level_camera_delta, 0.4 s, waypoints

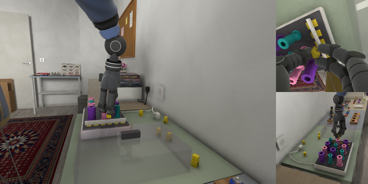R -115 195 579, -13 98 15, -13 14 -98, 6, tips 0 -31 176, 15 -1 169, -15 -5 166. Base. Camera 301, 1 18 98, 100 -4 0

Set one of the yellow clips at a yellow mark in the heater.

R500506500501493485494t500509497i500491494m500499500 B500500500
